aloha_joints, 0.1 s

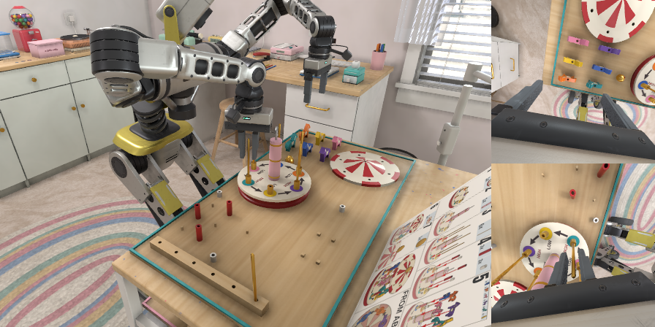R joints 122 34 -115 115 -68 75 140, 377 -114 127, 0 0 -100, -93 -37 0, 20. L joints -26 132 33 113 124 -76 40, 384 270 185, 0 0 -100, 0 -100 0, 110. Torso joints 221. Base. Camera 793 -739 527, -49 72 -50, 83 56 0
[-0.458, 2.299, 0.571, 1.967, 2.169, -1.328, 0.692, 1.00, 2.129, 0.595, -2.000, 2.004, -1.190, 1.312, 2.446, 0.18, 0.221, 0.000, 0.000, 0.000]

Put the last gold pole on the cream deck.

[-0.457, 2.299, 0.570, 1.967, 2.169, -1.328, 0.692, 1.00, 2.142, 0.598, -1.988, 1.998, -1.173, 1.328, 2.440, 0.18, 0.221, 0.000, 0.000, 0.000]
